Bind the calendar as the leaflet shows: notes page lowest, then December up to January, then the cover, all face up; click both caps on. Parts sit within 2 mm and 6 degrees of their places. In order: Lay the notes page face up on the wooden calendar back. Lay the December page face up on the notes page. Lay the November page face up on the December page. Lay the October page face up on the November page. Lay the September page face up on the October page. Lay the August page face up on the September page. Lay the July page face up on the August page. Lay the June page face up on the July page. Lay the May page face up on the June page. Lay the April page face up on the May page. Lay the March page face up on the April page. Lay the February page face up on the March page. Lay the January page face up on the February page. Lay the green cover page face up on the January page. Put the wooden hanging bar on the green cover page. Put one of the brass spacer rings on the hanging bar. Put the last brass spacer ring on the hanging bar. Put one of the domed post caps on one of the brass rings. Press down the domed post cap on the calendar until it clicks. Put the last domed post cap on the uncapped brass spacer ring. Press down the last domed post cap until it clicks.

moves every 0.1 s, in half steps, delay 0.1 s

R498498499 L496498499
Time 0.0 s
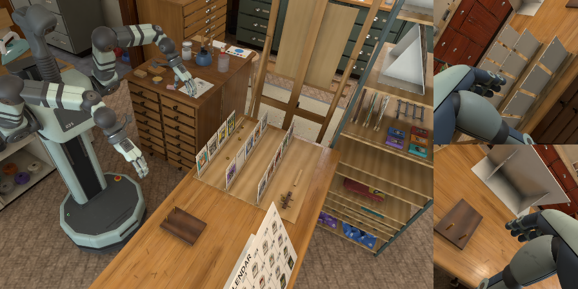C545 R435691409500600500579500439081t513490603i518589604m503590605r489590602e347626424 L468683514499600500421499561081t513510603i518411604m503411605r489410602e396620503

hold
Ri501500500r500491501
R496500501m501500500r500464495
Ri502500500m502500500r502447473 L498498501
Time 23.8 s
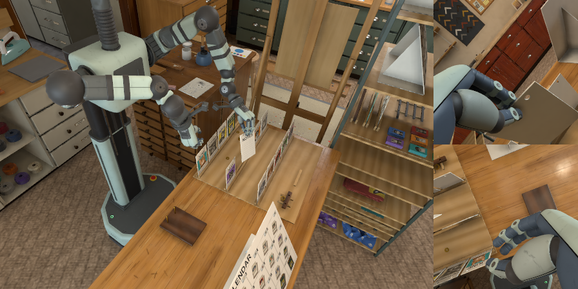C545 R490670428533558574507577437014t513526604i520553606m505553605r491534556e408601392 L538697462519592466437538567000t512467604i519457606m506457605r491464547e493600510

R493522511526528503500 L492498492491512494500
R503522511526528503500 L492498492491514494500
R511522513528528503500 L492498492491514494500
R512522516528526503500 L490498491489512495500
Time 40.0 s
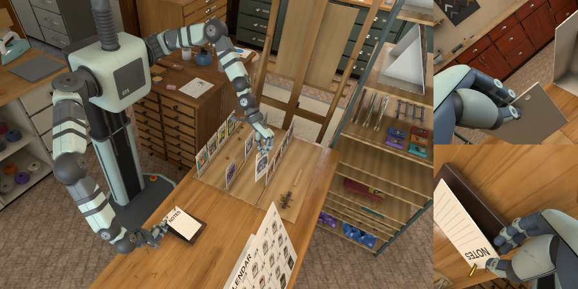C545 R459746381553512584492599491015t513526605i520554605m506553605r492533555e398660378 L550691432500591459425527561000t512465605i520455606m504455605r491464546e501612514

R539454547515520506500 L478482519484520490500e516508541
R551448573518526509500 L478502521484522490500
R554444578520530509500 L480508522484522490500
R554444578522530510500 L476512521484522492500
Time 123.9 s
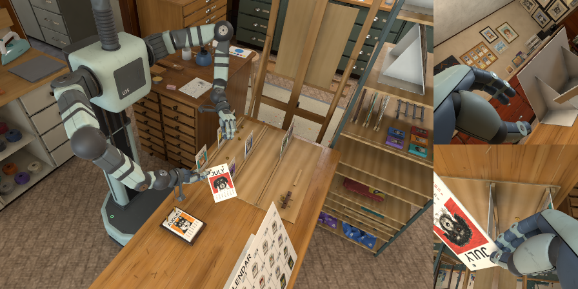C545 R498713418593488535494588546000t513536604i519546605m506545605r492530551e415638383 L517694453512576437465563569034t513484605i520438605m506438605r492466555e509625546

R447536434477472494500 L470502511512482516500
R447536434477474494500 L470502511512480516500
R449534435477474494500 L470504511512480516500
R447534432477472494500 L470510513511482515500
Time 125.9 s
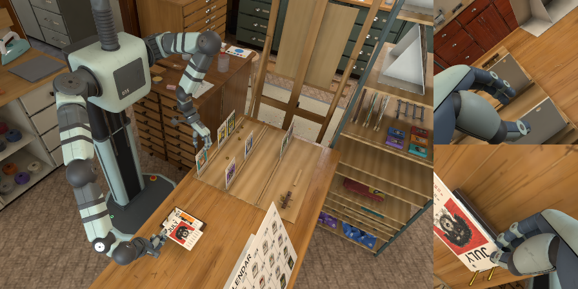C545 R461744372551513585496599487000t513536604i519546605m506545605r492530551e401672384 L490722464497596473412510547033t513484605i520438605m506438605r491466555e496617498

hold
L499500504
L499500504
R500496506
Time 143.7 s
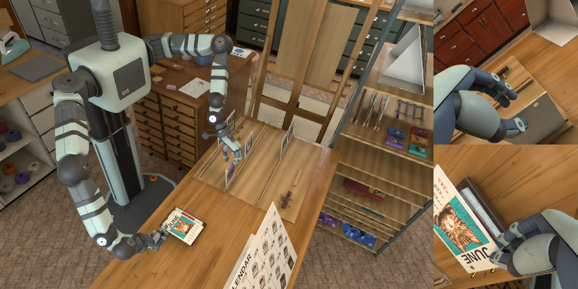C545 R461742377549512587504599484000t513535604i519545605m504544605r492532550e400663380 L523725447496596473412510547023t513479604i520444606m505443605r492466555e508629520

R492494546 L501522502t500496500i500506500m500505500
R492500539 L499512502500500500500t500496500i500506500m500505500
R495500528 Lt500496500i500506500m500505500
R497500518 Lt500495500i500506500m500505500
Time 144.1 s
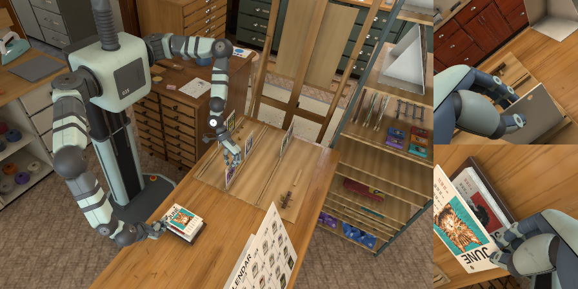C545 R460742385549515586503598481000t513535604i519545605m504544605r492532550e401652378 L523730447496596473412510547011t513474605i520451606m505449605r492466555e509632518

R499502510 Lt500495500i500506500m500505500
R499504504 Lt500495500m500505500
R499502502498500499500 Lt500495500m500505500
R499502502 Lt500495500
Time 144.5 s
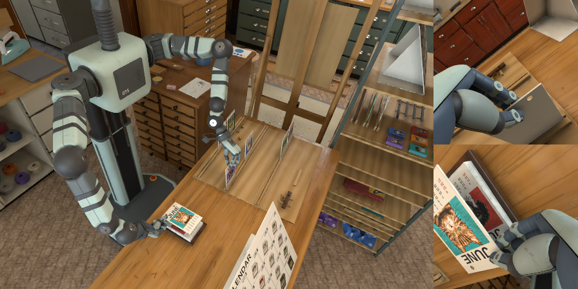C545 R460743386548515586503598481000t513535604i519545605m504544605r492532550e401652378 L523730447496596473412510547000t513469605i521456606m505455605r492466555e509632518

R499504504 Lt500495498i499505498m500501499
R499508504 Lt501490496i498508497m500504497r500500498
R499508502 L499500502t501485493i497510496m499507495
R499510502 Lm499506496r500500497
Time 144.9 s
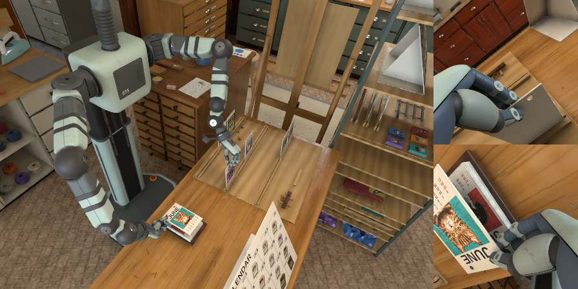C545 R460744386549516586503598480000t513535604i519545605m504544605r492532550e402653378 L523730447496596473412510547000t513467605i521457606m505457605r492466554e509632518

R499512502 Lt501485494i496510496m499506497
R499512504 Lr500500498
R497510503 Lr500500498
hold
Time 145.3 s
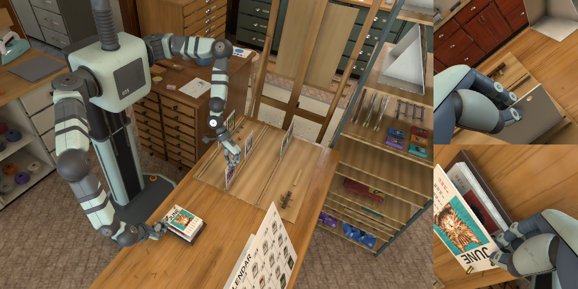C545 R460747386549516586503598480000t513535604i519545605m504543605r492532550e402656379 L523730447496596473412510547000t513467604i520458606m504457605r492466552e509632518

R499500504 Lr500500498
hold
Lr500499498
hold
hold
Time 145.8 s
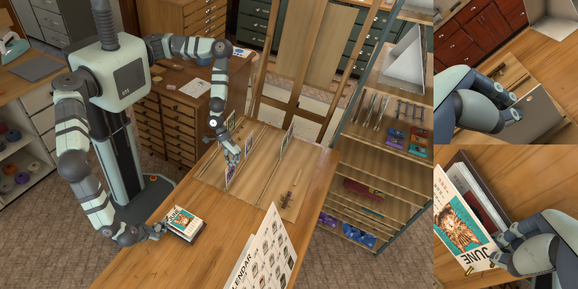C545 R460748386549516586503598480000t513535604i519545605m504543605r492532550e402657379 L523730447496596473412510547000t513467604i520458606m504457605r492465548e509632518

Lr500499499
R498500501
hold
R499498502
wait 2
Rt501512495i499495498m500494497 L499486504e502498509
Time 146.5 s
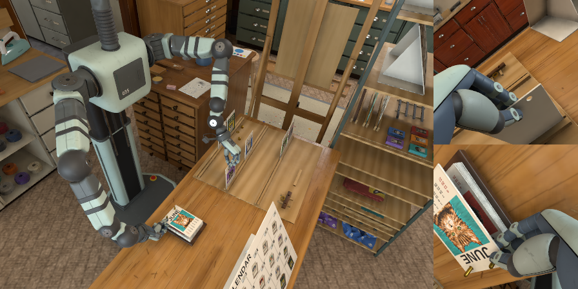C545 R460748386549516586503598480000t513535604i519545605m504543605r492532550e402658379 L523730447496596473412510547000t513467604i520458606m504457605r492464548e509632518

Rt500504499i500498500m500498500 L497470503
Rt500499500i500501500m500501500 L497450503
R497496503 L499436502
Rt500500499i500501499m500501499 L506422500
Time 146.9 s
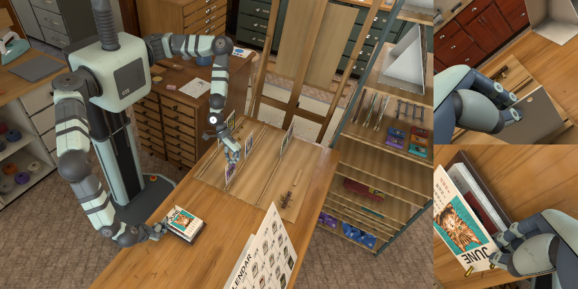C545 R460748386549516586503598480000t513534604i520546605m504544606r492532550e402657379 L523724447496596473412510547000t512467604i520458605m504457605r492464548e509629521

R498494501t500499500m500501500 L511412497
R499494498t500497500i500503500m500503500 L513410497
R500492494t500494500i500506500m500508500r500501502 L513410497
R499492489i500507500r500501504 L516410496
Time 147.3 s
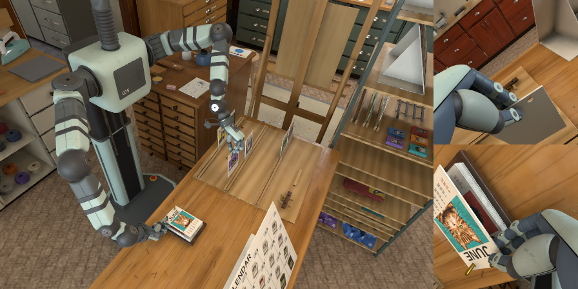C545 R460747386549516586503598480003t513532604i520549605m504547606r492532550e402657379 L525707446496596473412510547000t512467604i520458605m504457605r492464548e506617525

R498490483i500504500 L514414495500502500500
R496486474t500498501i500501501m501501500r500501504 L511432499495508497500e494480530
R499478473502502501500 L508454502489516493500
R515468504509510504500i500498500 L504480507486520490500
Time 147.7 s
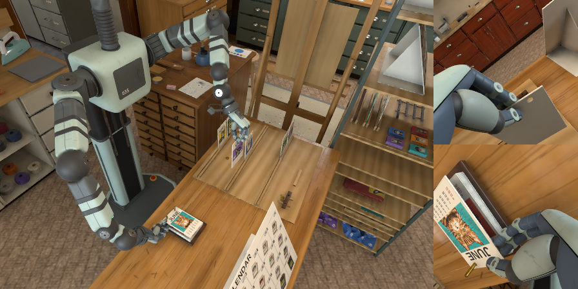C545 R460746382549516586503598480015t513527604i520555605m504553606r492533554e401657379 L528689445497596471414512549000t512467604i520458605m504457605r492464548e503608530

R534458542516520508500 L502498509485522488500
R545452565520526509500 L500508508482524489500
R546450570522526510500 L500510508480524489500
R548448570522528510500 L498508508480524489500
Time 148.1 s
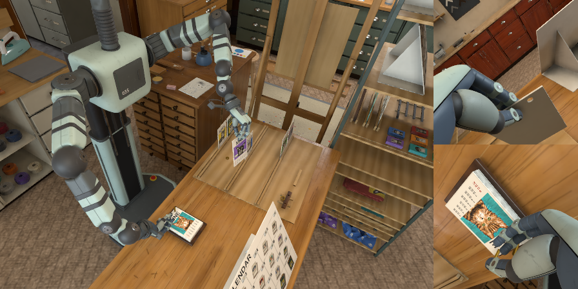C545 R466738387558510581497600491014t513526605i520553605m505553605r492534555e401651377 L529688445499592462424524560000t512467604i520458605m504457605r492464548e506612540

R548450568522528510500 L498508508482524489500
R546450568524528510500 L498508506483524487500
R546448570524528510500 L500510506483524487500
R546448570522526510500 L498508506482524489500
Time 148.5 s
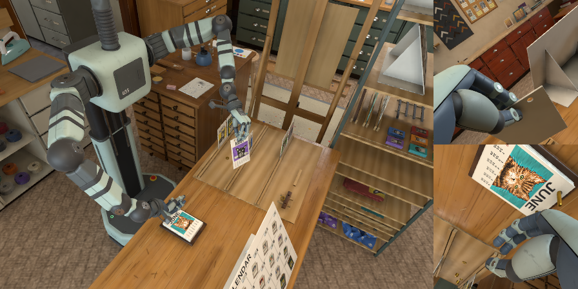C545 R477727401573502568489599509014t513526605i520553605m505553605r492534555e400644377 L529689446499587450438538568000t512467604i520458605m504457605r492464548e508621548

R548450570522526510500 L498508506482524489500
R548450570522528510500 L500508506480524489500
R548450568522528510500 L498508506480524489500
R548446570525528509500 L498508506482524489500
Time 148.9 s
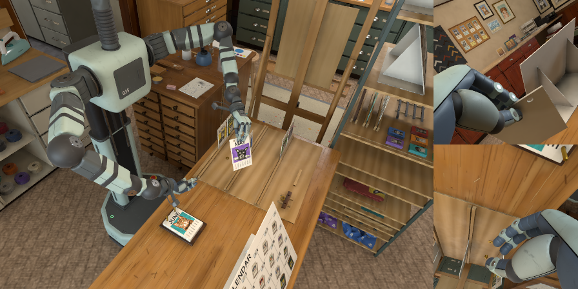C545 R488716415585498552485595528014t513526605i520553605m505553605r492534555e402640377 L529691446496580440454552572000t512467604i520458605m504457605r492464548e509629551

R546448570523526508500 L499508504483522487500
R546450568522526510500 L499508504483522487500
R548450568522528510500 L499508504482524489500
R550448569524528510500 L499508504482524489500
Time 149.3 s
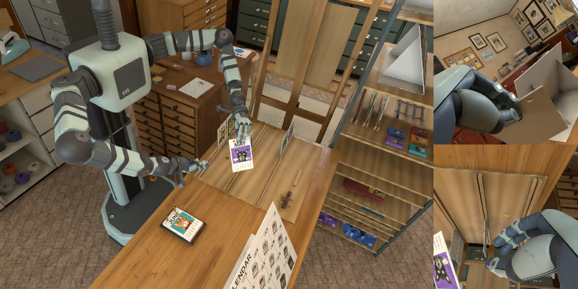C545 R499705429594497533487587547014t513526605i520553605m505553605r492534555e408638379 L529693447492572431472565571000t512467604i520458605m504457605r492464548e510636550

R549450566522526510500 L499508504482522489500
R547462551517520506500 L497506503486518490500
R543476534510512503500 L497506503489514493500
R525488515504506501500 L496502501495508497500
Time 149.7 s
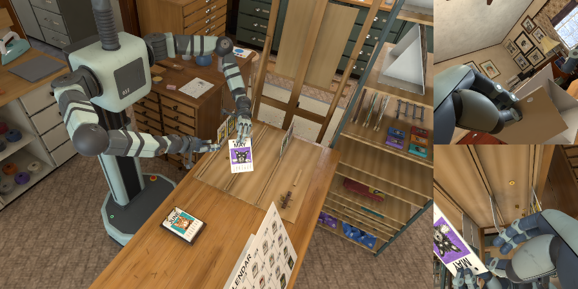C545 R510696442599500515491578562014t513526605i520553605m505553605r492534555e418636385 L530695448485564424488575565000t512467604i520458605m504457605r492464548e511644547

R507496504502502501500
hold
L496496499
hold
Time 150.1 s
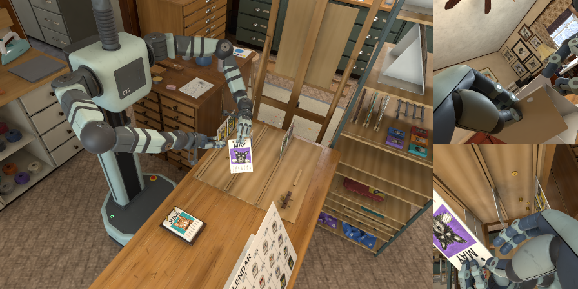C545 R513694444599500512492576564014t513526605i520553605m505553605r492534555e421636387 L529695448483562423492576564000t512467604i520458605m504457605r492464548e511646546

hold
R496500499
R497500497 L496498499
hold
